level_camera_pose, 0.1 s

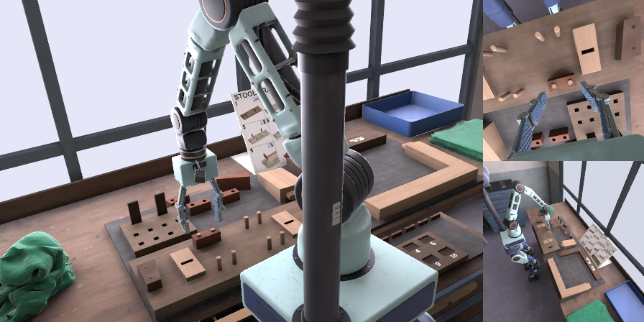R -147 624 972, 0 100 0, -87 0 -49, 81. Base. Camera 731, -3 43 90, 100 7 0
R463656493500600500413500451081 B500500500

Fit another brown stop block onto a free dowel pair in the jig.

R459651502500600500415500448089
